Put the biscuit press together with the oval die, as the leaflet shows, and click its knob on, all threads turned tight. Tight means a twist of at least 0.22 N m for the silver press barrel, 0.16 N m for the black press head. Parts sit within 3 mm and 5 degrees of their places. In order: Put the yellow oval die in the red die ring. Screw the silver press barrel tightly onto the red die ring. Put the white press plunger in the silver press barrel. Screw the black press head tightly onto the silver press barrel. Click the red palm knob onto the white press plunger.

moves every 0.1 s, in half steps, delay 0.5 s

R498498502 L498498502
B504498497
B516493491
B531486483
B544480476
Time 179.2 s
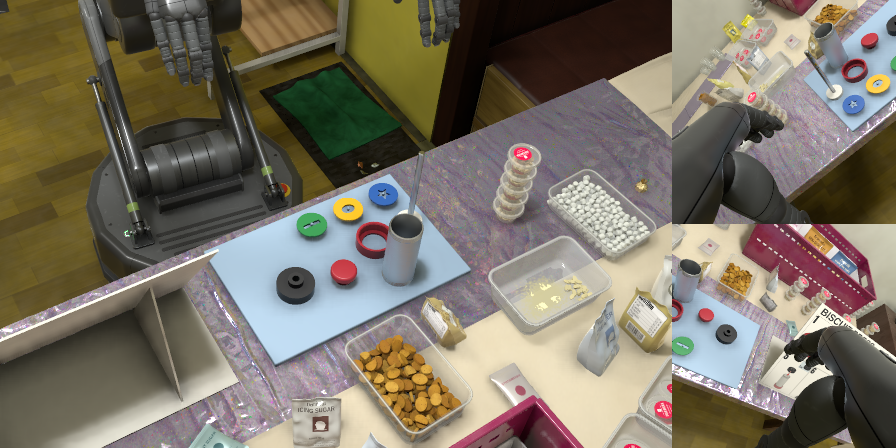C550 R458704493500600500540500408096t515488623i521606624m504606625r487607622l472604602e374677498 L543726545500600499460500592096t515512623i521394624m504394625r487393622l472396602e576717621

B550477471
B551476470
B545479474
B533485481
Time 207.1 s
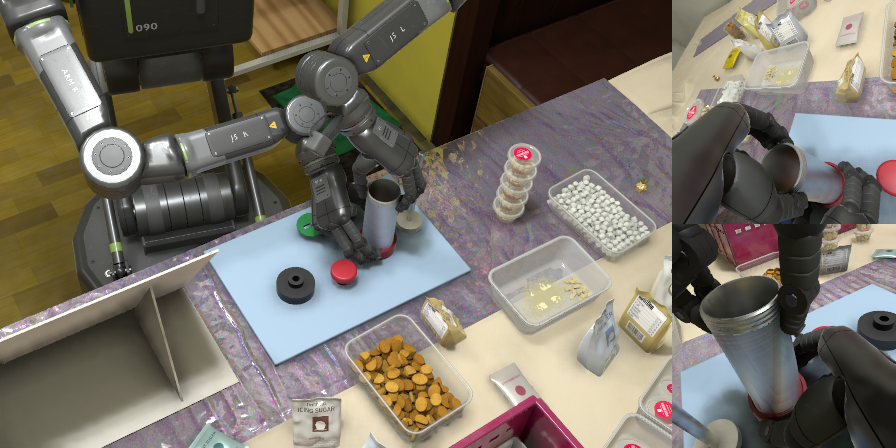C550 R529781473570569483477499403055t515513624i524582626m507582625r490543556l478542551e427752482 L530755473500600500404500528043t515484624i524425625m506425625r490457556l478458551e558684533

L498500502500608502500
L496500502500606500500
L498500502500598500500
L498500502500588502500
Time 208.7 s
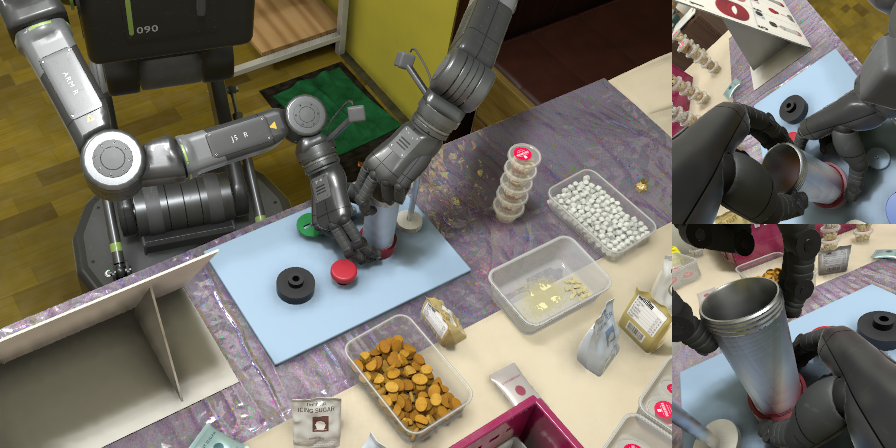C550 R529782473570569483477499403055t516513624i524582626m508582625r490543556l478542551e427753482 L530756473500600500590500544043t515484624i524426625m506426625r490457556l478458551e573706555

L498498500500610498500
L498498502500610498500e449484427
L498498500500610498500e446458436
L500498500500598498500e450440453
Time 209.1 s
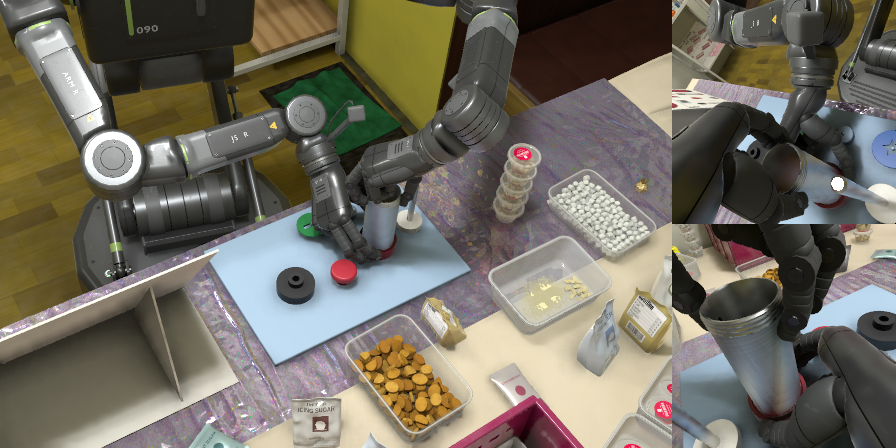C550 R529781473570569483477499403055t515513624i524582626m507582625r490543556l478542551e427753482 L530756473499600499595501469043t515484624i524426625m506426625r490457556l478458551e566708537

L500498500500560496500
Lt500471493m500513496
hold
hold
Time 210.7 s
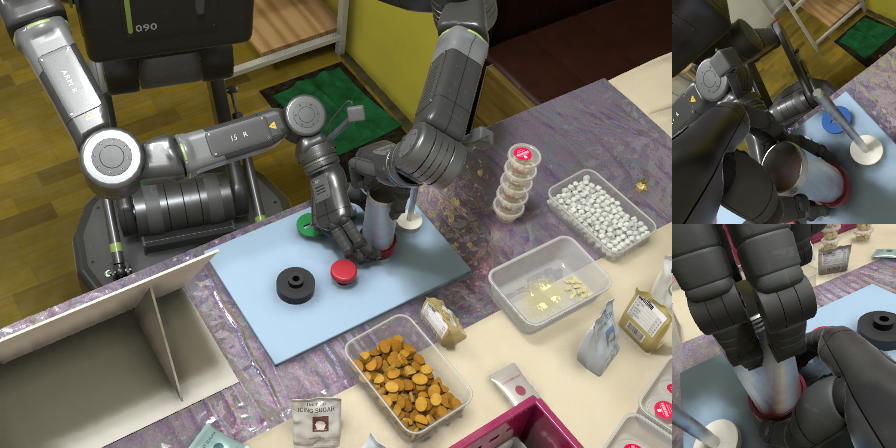C550 R529781473570569483477499403055t515513624i524582626m507582625r490543556l478542551e427753482 L530756473499600500564501423050t515487624i524421626m506422625r490457556l478458551e557698525

L498498502498386500500t500499500r500500502l501501503
L498498504498388500500e521492591
L498496502498400500500r500500502l500500502
L496494502498412500500r500500502
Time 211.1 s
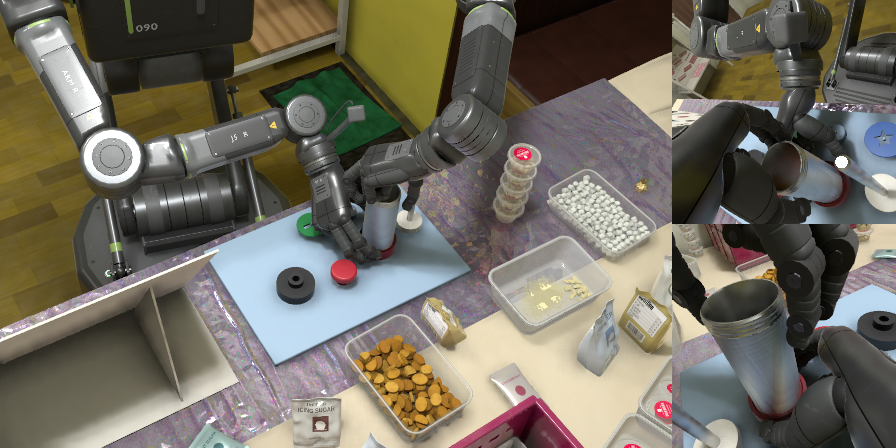C550 R529781473570569483477499403055t515513624i524582626m507582625r490543556l478542551e427753482 L530756473500600500600500493059t515490624i523416626m506417625r490459561l479460556e567698542

L496498502500418500500r500500502l500500501e500480536
L498498502500422500500
L498498502500424500500r500501501e501498514
L496496502500426500500r500501501e506518505
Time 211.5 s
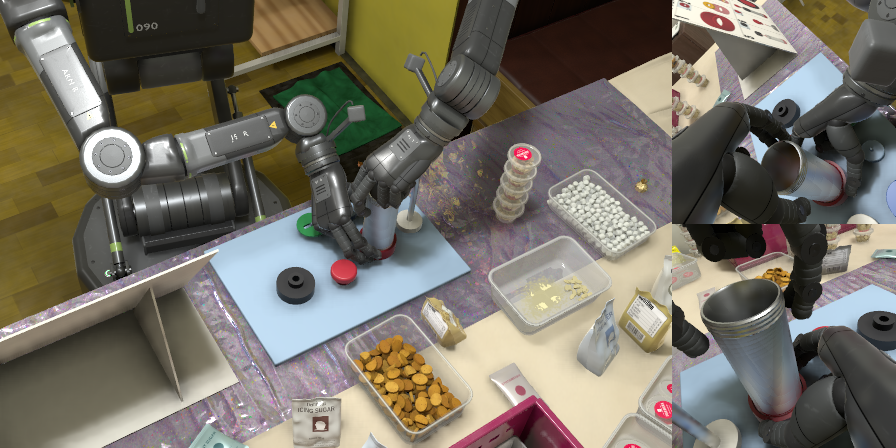C550 R529781473570569483477499403055t515513624i524582626m507582625r490543556l478542551e427752482 L531756473500600500572500569058t515489624i523417626m506417625r490459564l479461559e572696559

L498498500500420498500e506530484
L498498500498414498500e501530466
L498496498498406498500e497520447
L498496500500398500500
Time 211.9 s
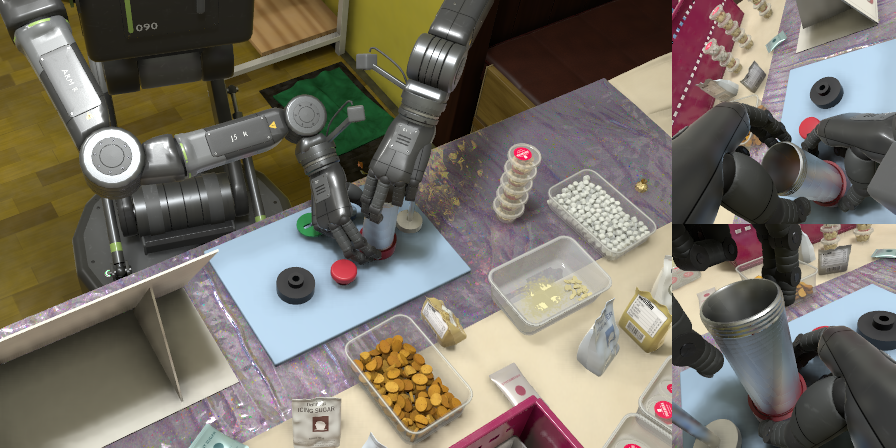C550 R529781473570569483477499403055t515513624i524582626m507582625r490543556l478542551e427753482 L530756473500600500527500596057t515489624i523417626m506417625r490460565l479461560e572693565

L498496500500390500500
L496496500500386498500e456466393
L496496500502386498500e447462390
L498498502502384498500
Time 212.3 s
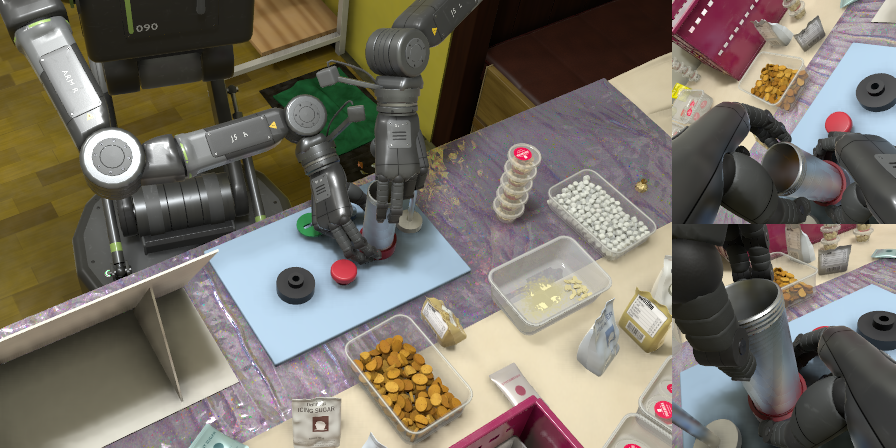C550 R529781473570569483477499403055t515513624i524582626m507582625r490543556l478542551e427753482 L530756473500600500475500597057t515489624i523417626m506417625r490460566l479461560e572698559

L498500502502386498500e439470409
Re500498500 L498498502502386498500e431454423
L498494502502410498500
L498496502502450498500e471482473
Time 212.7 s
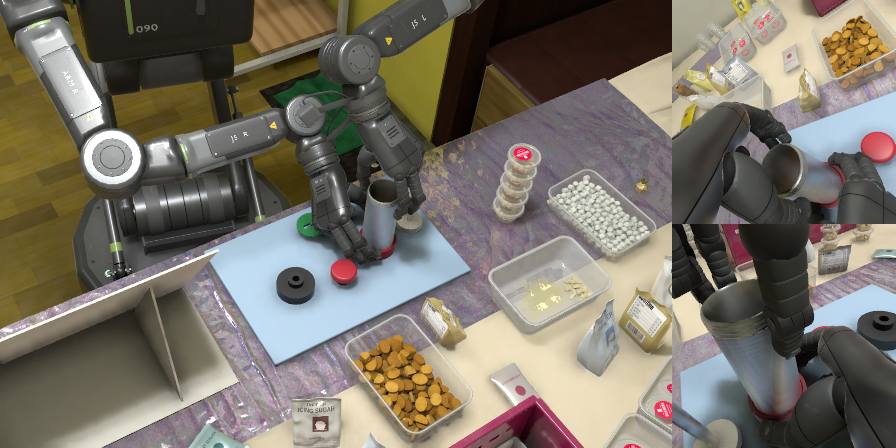C550 R529781473570569483477499403055t515513624i524582626m507582625r490543556l478542551e427753482 L530755473499600499415500552057t515489624i523417626m506417625r490460566l479461560e565693540

hold
hold
hold
Lt500497500i500502500m500503500
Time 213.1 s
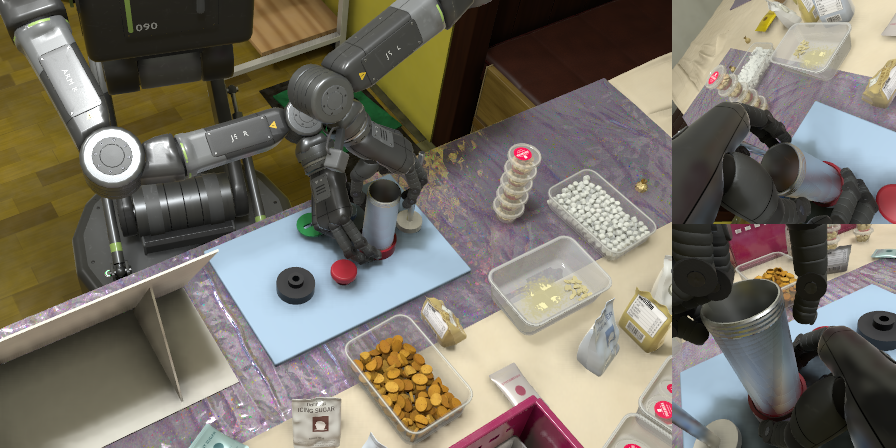C550 R529781473570569483477499403055t515513624i524582626m508582625r490543556l478542551e427752482 L530755473500600500402500480057t515489624i523417626m506417625r490460566l479461560e553686525

L498498502500502500500t500492500i500508500m500508500
Lt500499500i500500499m500501500
Lt500490499i500505499m500504499r500500499l500499499
Lt501477496i499510499m500510498r500500497l501499498
L498498500500508500500t503464490i499518497m500517495l501500497
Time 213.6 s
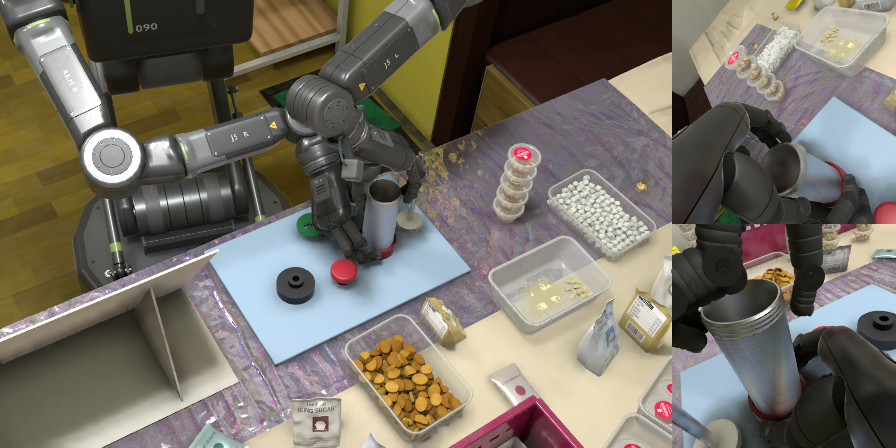C550 R529781473570569483477499403055t515512624i524582626m507582625r490543556l478542551e427752482 L530755473500600500403500474057t515489624i523417626m506417625r490460566l479461560e552685524

L498498500500544500500t503465489i499518497m500517495r500500497l501500497
L500498502500584500500t503464488i498519496m499519495r500500497
L500498502500608500500i498519496r500500497l500500498e549498571
L500498502500612500500r500500497l500500498
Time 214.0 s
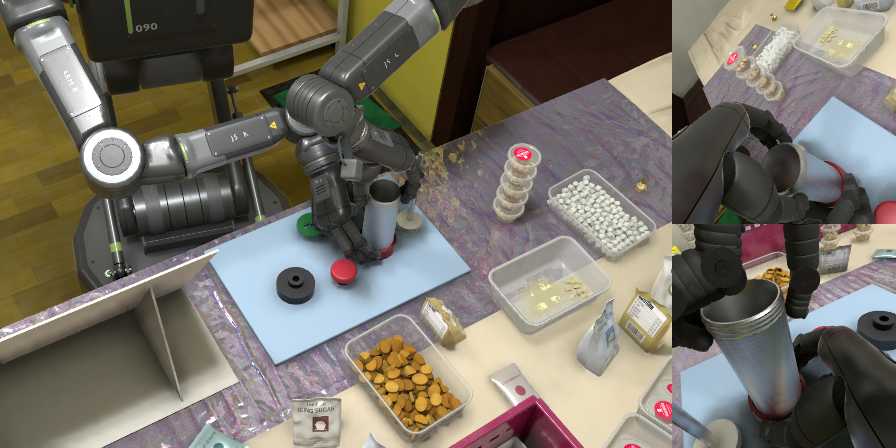C550 R529781473570569483477499403055t515512624i524582626m507582625r490543556l478542551e427752482 L530756473500600500403500475047t515483624i523421625m506422625r490460565l479461559e552685524

L498500500500612500500r500500497l500500498
L498500500500614502500t502467489i498517496m501517495l500499498e556534602
L498500500500614502500t502469491i498516497m501515496r500499498l500499498
L498500502500612502500t502471492i499515497m501514496
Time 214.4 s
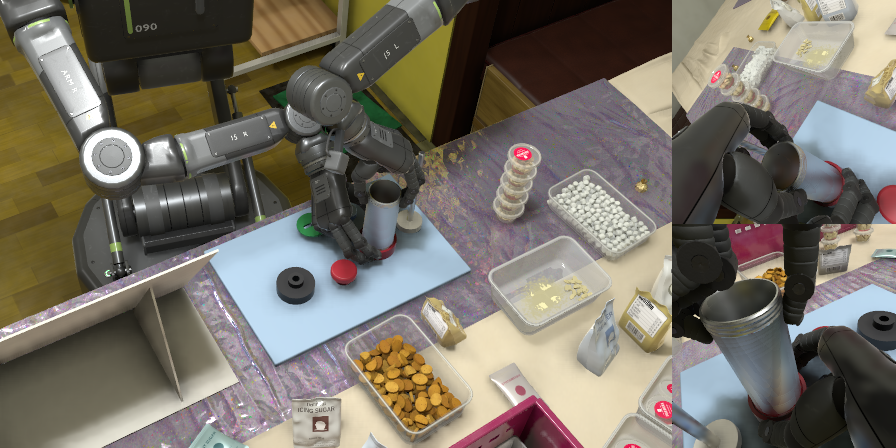C550 R529781473570569483477499403055t515512624i524582626m507582625r490543556l478542551e427752482 L530756473500600500401500513043t515481624i524423625m506423625r490460562l479461556e558685532

L498500502498604502500t502472492i499514497l500499498e528538583
L500500500498594502500t501473493i499513498m500513497r499499499
L498500500500588502500t501474493l500499499
L498500500500584500500r500499499
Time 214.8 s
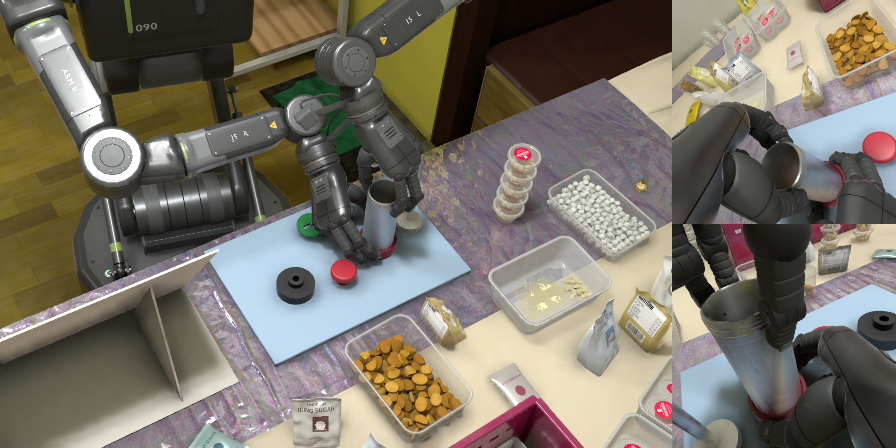C550 R529781473570569483477499403055t515513624i524582626m507582625r490543556l478542551e427752482 L530756473500600501439500579043t515481624i524424625m506424625r490460559l479460553e569691551

L498498500500582500500r500499499e508530503
Re500502502 L498500500500584502500t502472493e505542488
L498500500500588502500e503550472
L498500500500592502500
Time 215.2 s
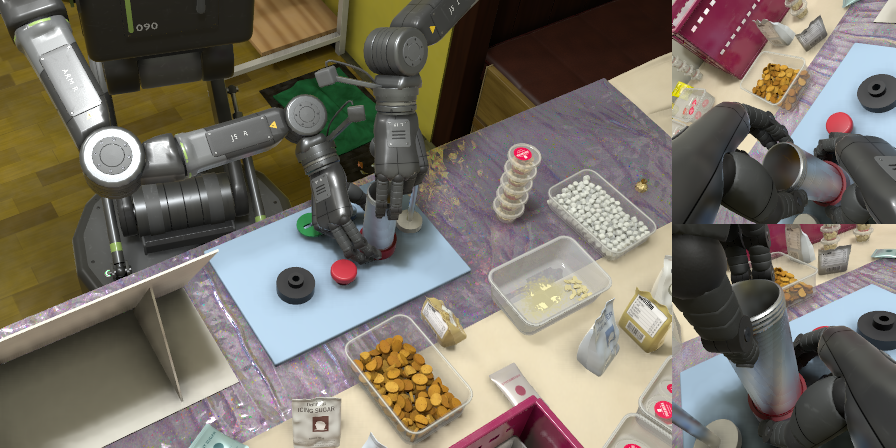C550 R529781473570569483477499403055t515513624i524582626m507582625r490543556l478542551e427752482 L530756473501600500505500600043t515482624i524424625m506424625r490459557l478459551e573697564

L496500502500602500500
L496498500502610500500
L496498500502614500500t500471492i498514497m500513496r500499499
L496498502502614500500
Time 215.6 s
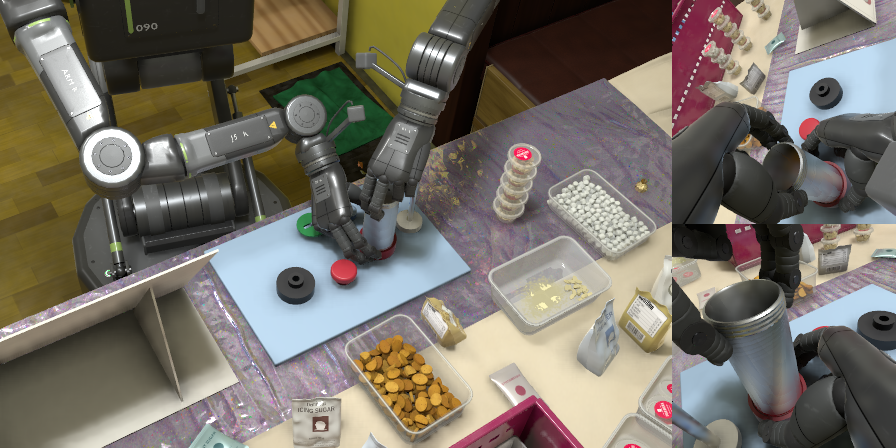C550 R529781473570569483477499403055t515513624i524582626m507582625r490543556l478542551e427753482 L530756473500600499559500581043t516482624i524424625m506424625r490458556l478459551e574704562

L496500502500616500500e456500397
L496498502502614500500t500469491i498515497m500514496e449490402
L496498502502614498500
L496498502502616498500t501468491e446486420
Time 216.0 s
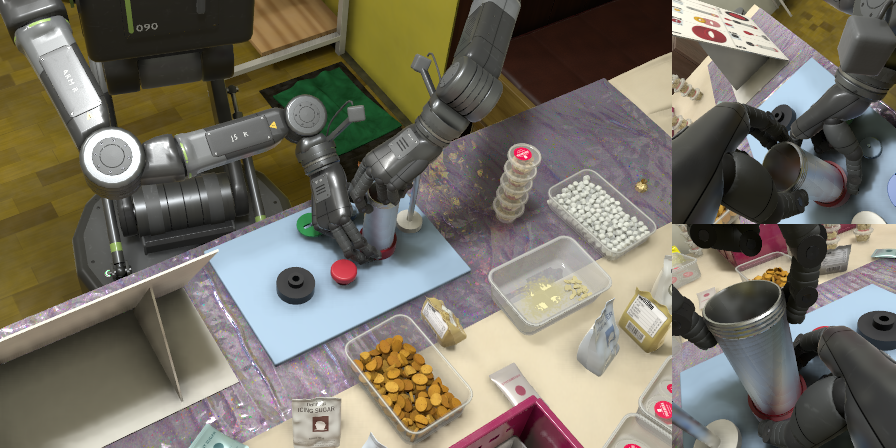C550 R529781473570569483477499403055t515512624i524582626m507582625r490543556l478542551e427753482 L531756473500600499597500524043t516482624i524424625m506424625r490458556l478459551e571708547

L496498500502616498500e444462434
L496498500502606498500e445438446
L496498502502566498500
L498498502
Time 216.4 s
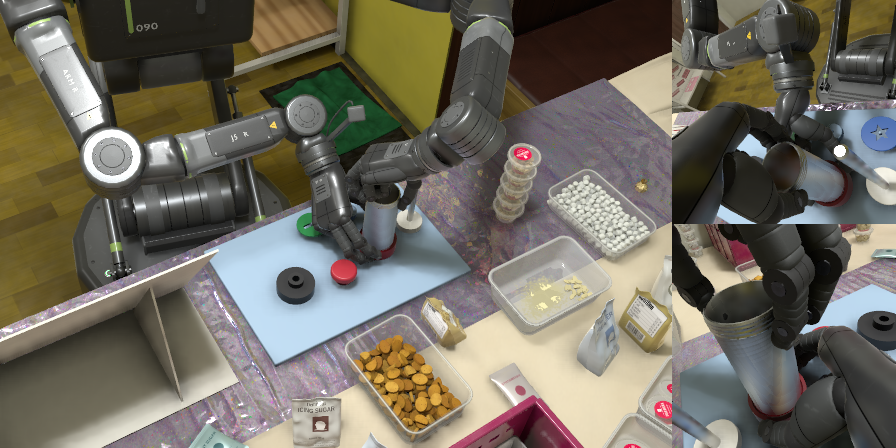C550 R529781473570569483477499403055t515512624i524582626m507582625r490543556l478542551e427752482 L531756473499600499585501448043t516482624i524424625m506424625r490457556l478459551e562707529

L500498502500506498500
Lt500469491
Lt500471492i499514497
Lt500485497i499507499m500507498
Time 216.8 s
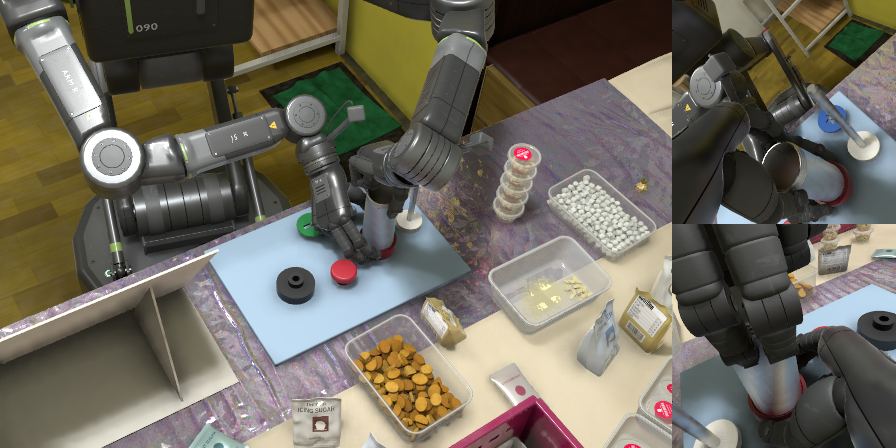C550 R529781473570569483477499403055t515512624i524582626m507582625r490543556l478542551e427753482 L530756473498600500525500403043t516482624i524424625m506424625r490457556l478459551e553698519

Lt501500500i499500500m500500501
Lt500501500i500499500m500499500
Lt500501500i500498500m500498500
L498498500500474498500t500501500i500498500e504498504
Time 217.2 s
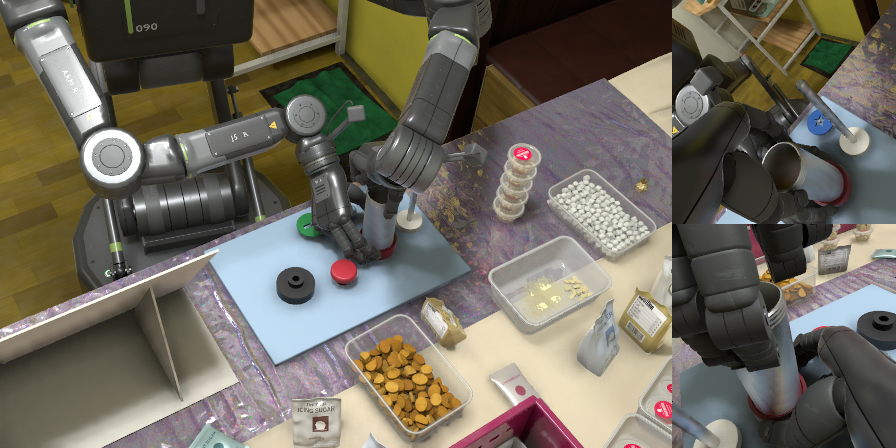C550 R529781473570569483477499403055t515512624i524582626m507582625r490543556l478542551e427753482 L530756473499600500522500402043t516482624i524424625m506424625r490457556l478459551e553698519

L498498502500432498500t500503500i500497500m500497500
L500498502500398500500t499507500i500494500m500494500r500501502l501502502e538506544
L500498502500388500500t499505500i500495500m500495500r500502506l501502505
L500496502500386500500i500499500m500498500r500501504l500501504e551504573
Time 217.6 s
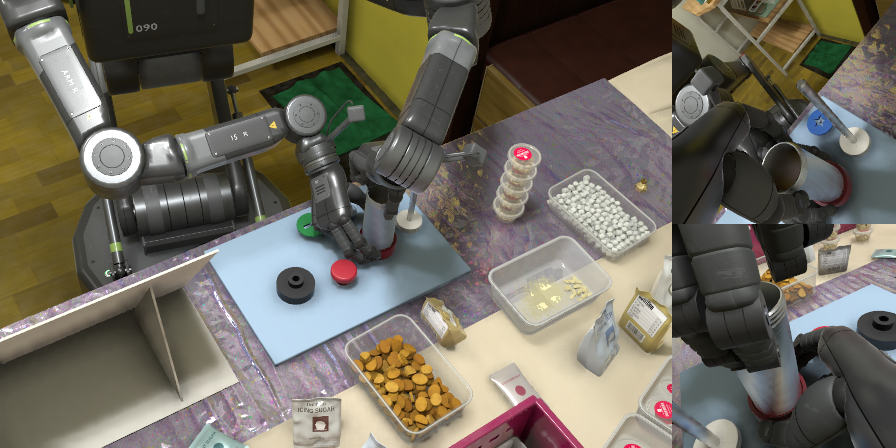C550 R529781473570569483477499403055t515512624i524582626m507582625r490543556l478542551e427753482 L530756473499600500522500402047t516484624i524422625m506422625r490457556l478459551e553698519

L498496502498384500500i500501500r500501507l500501503
L498498502498386500500l500500502e549496595
L498498502498388500500r500501505
L498496502500386502500t500499500l500500502e536494600
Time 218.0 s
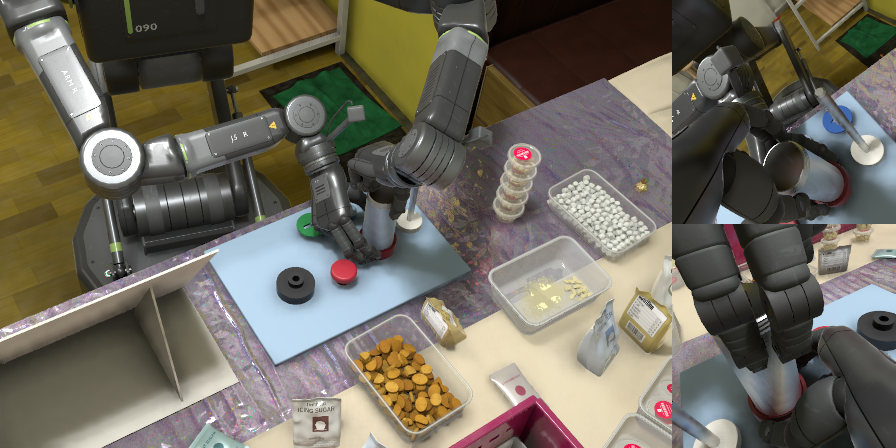C550 R529781473570569483477499403055t515512624i524582626m507582625r490543556l478542551e427752482 L530756473500600500566500425056t516488624i524417625m506418625r490458557l479460552e559699526

L500498504500384502500
L498498502498392500500l500500502
L496496502498406500500e510484565
L496496500498416500500l501500502
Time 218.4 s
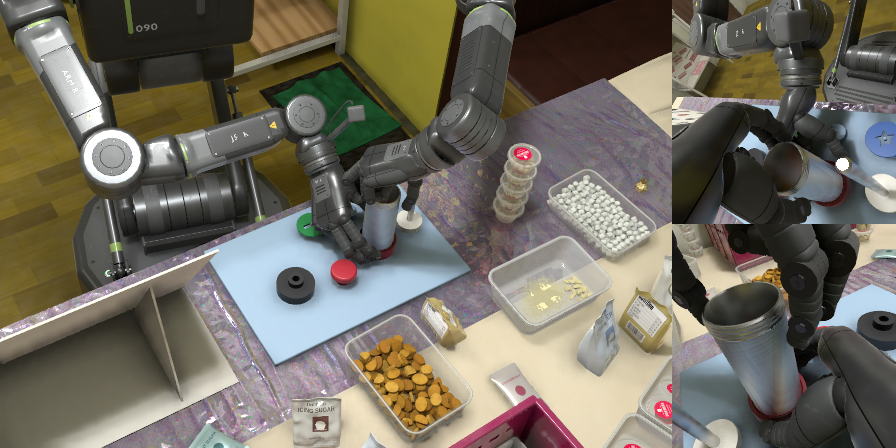C550 R529781473570569483477499403055t515512624i524582626m507582625r490543556l478542551e427752482 L530756473501600500600499493058t515490624i524417625m506417625r490460564l478461556e568698544

L498496502498422500500
L498498502500424500500e502496520
L498498502500426500500e503512506
L498500500500422498500e507528493
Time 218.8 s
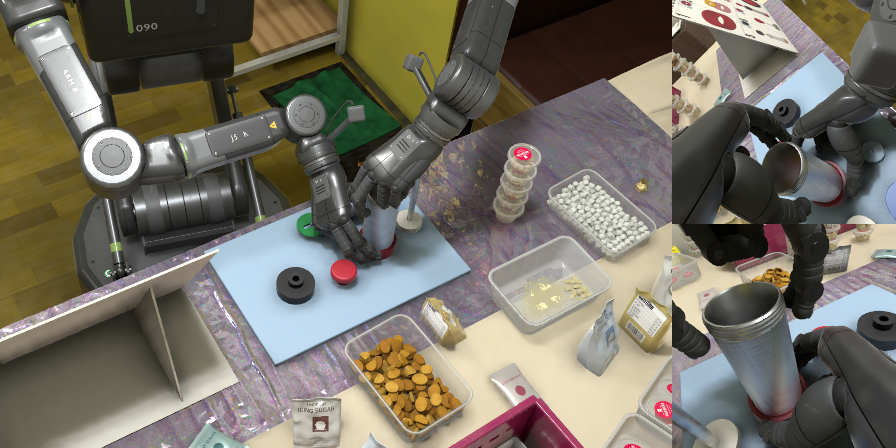C550 R529781473570569483477499403055t515512624i524582626m507582625r490543556l478542551e427752482 L530756473500600500576500564057t516489624i524417625m506417625r490460566l478461558e572697560

L498498500500418498500e504528476
L498498500500410500500
L498496500498400500500
L498496500498392498500
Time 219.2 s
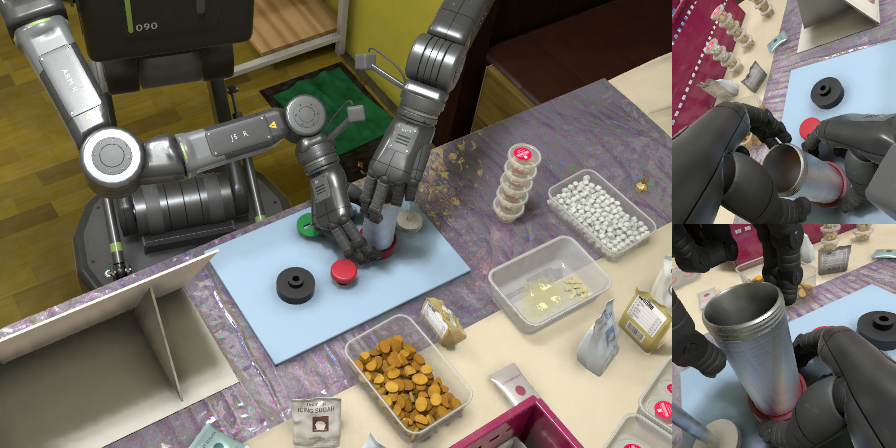C550 R529781473570569483477499403055t515512624i524582626m507582625r490543556l478542551e427753482 L530756473500600500532500595057t516489624i524417625m506417625r490460566l479461560e573695565

L498498500500386498500
L498498500502386498500e449468388
L498498500502386498500e442468394
Rt503533492i497483497m499482496 L498496502502384498500e439474403
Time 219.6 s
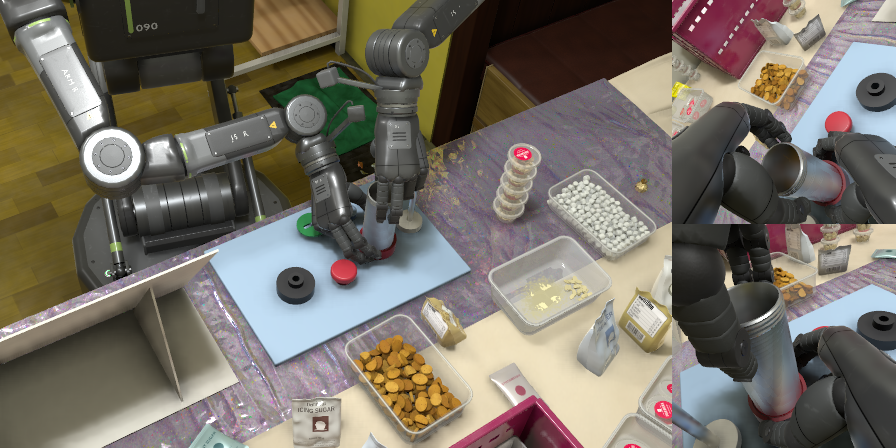C550 R529781473570569483477499403055t515512624i524582626m507582625r490543556l478542551e427753482 L530756473500600500474500597057t516489624i524417625m506417625r490460566l479461560e572697557

L498498502502386498500e438472417
Re500494502 L498496502502396498500e438460436
L498496502502434498500
L498498502502474500500
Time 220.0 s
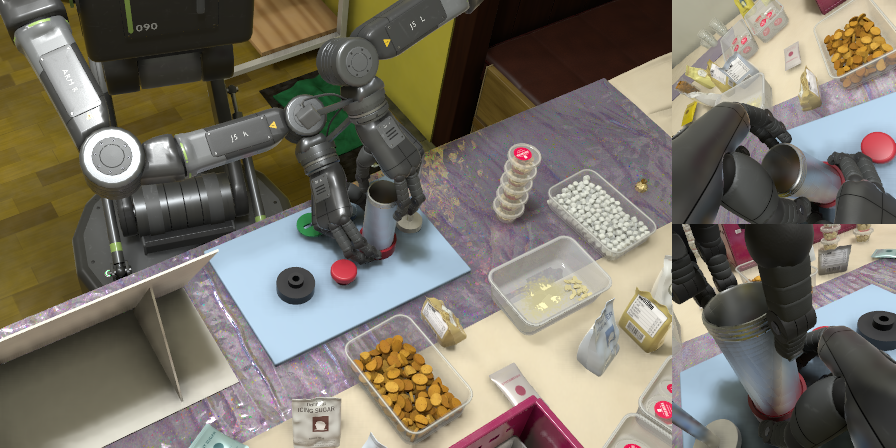C550 R529781473570569483477499403055t515512624i524582626m507582625r490543556l478542551e427752482 L530756473500600500414500551057t516489624i524417625m506417625r490460566l479461560e563692537

Rt503535492 L500498502502496500500
hold
Li500501500
Lt499494500i500506500m500506500
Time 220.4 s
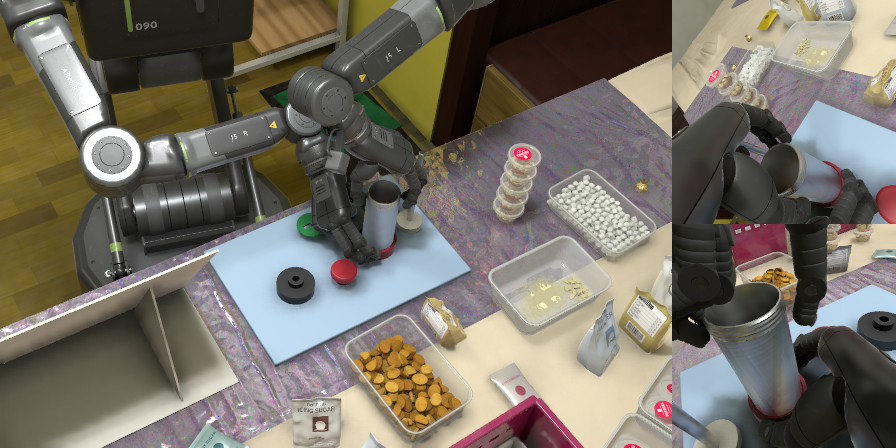C550 R529782473570569483477499403055t515512624i523582625m507582625r490543556l478542551e427752482 L530756473500600500403500476057t516489624i524417625m506417625r490460566l479461560e552686524

Lt499489500i500511500m500511500
Lt500490499i500504500m500504499r500500499l500500499
Lt500501500m501500500r499500500l499500500
Lt501487498i499506499m500506498r500500499l500500499
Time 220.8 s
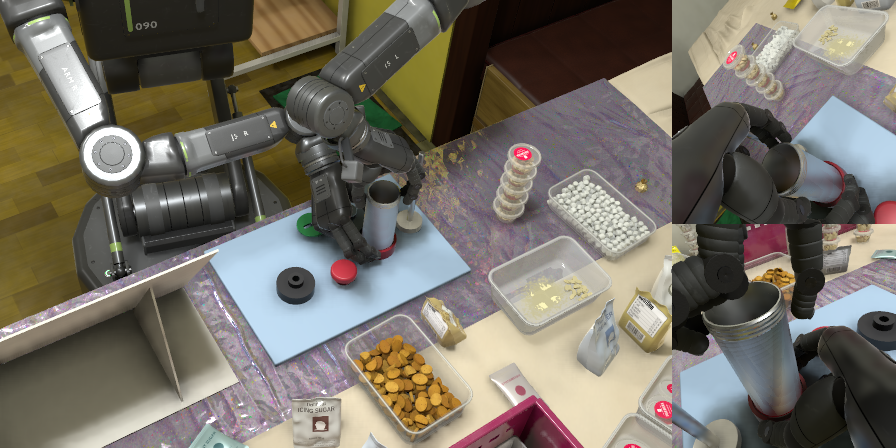C550 R529782473570569483477499403055t515512624i523582625m507582625r490543556l478542551e427752482 L530756473500600501403500474057t516489624i524417625m506417625r490460566l479461560e552686524

Lt502474494i498515497m500514496r500500497l500500497
Rt502535491i499482497 L498498502500528500500t503464489i498519496m499519494l501499497e509492515
L498498502500570500500r500500497
L498498502500598500500t504464489i498520496m500519495r500500497l501499498e540490560
L500498502500608502500l500500498
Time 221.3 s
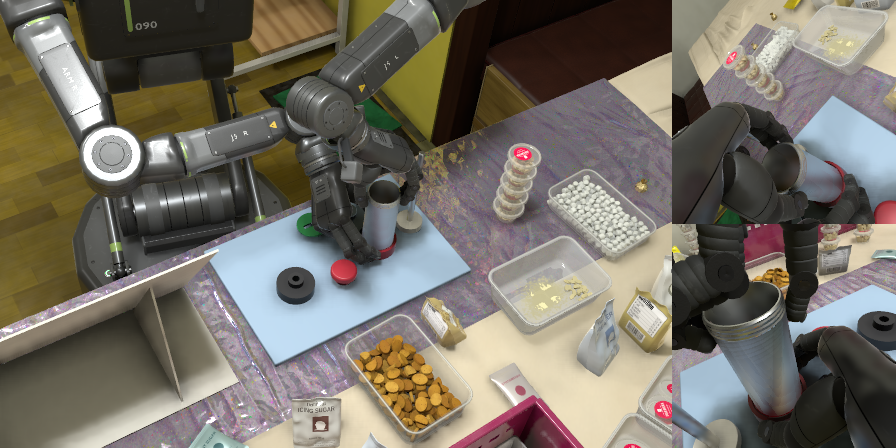C550 R529782473570569483477499403055t515512624i523582625m507582625r490543556l478542551e427752482 L530756473500600501403500474045t515483624i524423625m506423625r490460566l478461559e552686524

L500498502500610502500r500500497l500500498
Rt501534492 L498500500500612500500t503466489i498518496m499517495r500500497l500500498e561528599
L498500500498610500500t502469491i498515497m499515496l500499498
L498500502500612500500t501472492i498514497m500513496r500499498l500499498e544538601
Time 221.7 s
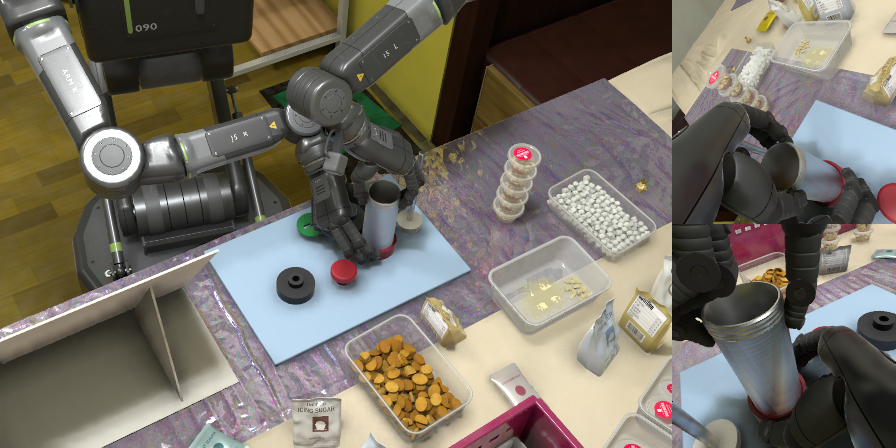C550 R529782473570569483477499403055t516512624i524582625m508582625r490543556l478542551e427752482 L530756473500600501401500514043t515482624i524424625m506424625r490460562l479460556e556684530

L498500502500606502500t501474494i499513498m501512497r500499498l500499498
L498500500500598502500t500475494i499512498
L498500500500590502500t500476494m500511497r500499499e515528550
L498500500500584502500t500476495
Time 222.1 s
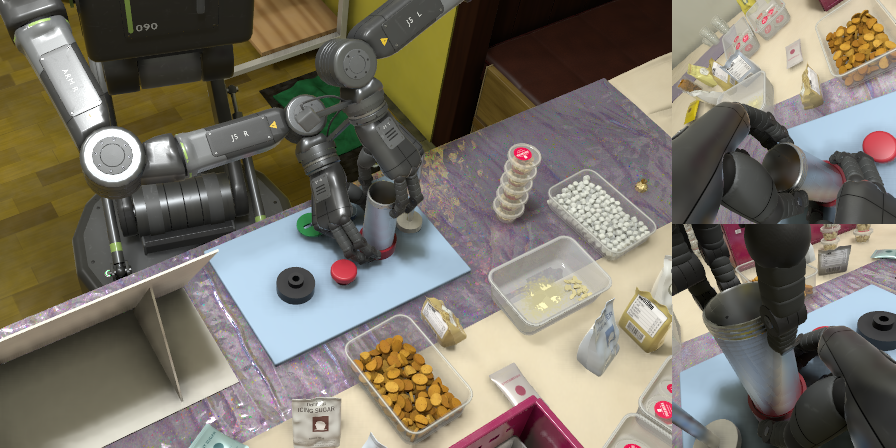C550 R529782473570569483477499403055t516512624i523582625m507582625r490543556l478542551e427752482 L530756473501600500447500585043t516482624i524425625m505425625r490460558l478459553e567689549

L498500500500580502500i499511498r499498499
L498500500500580500500t501472493i498513497m500513496e508534499
L498500502500582500500t502471492
L498502502500582502500t502469492i498514497m500513496
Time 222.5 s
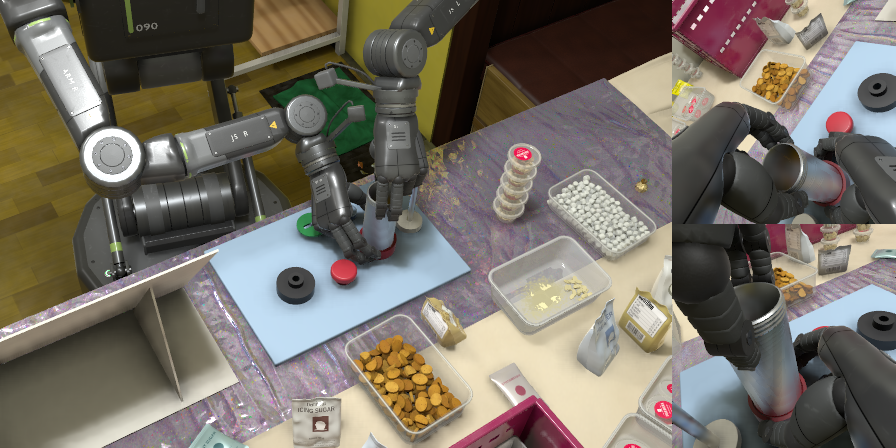C550 R529782473570569483477499403055t515512624i523582625m507582625r490543556l478542551e427752482 L530756473501600500504500600043t515483624i524425625m506425625r490459557l478459551e572696563

L498500500500590502500t502467491i499515497m500514496
L498500500500602500500t502465490i498516497m500515496e487508430
L496500500500610500500
L496502502500614500500t501467491
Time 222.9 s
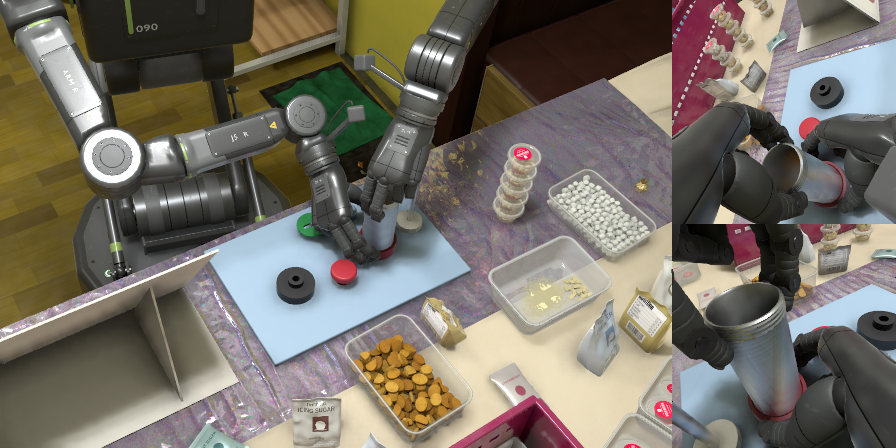C550 R529782473570569483477499403055t515512624i524582625m508582625r490543556l478542551e427753481 L530756473500600500562500579043t515483624i524425625m506425625r490458556l478459551e573701563

L496502502502614500500e464504402
L496502500502614500500t501469492i499515497m500514496
L496502500502612498500t500471492e449498402
L496502502502612498500i498514497m500513496
